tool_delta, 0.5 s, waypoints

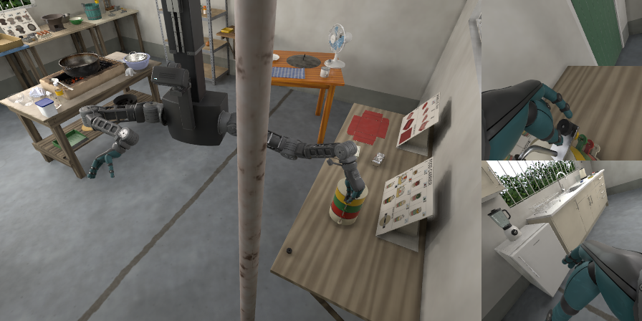R -662 922 943, -4 55 -83, -98 12 13, 96, tips 15 -12 123, 21 106 124, 4 106 125, -13 107 122. L 491 981 856, 1 100 0, -45 0 89, 6, tips -2 -32 125, 31 -62 126, 7 -44 70, -10 -41 63. Base. Camera 1219, 0 66 75, 100 1 0

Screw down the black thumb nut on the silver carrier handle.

R500500500 L500500500500500500503t518501499i485499499m500500499r500500500 B500500500
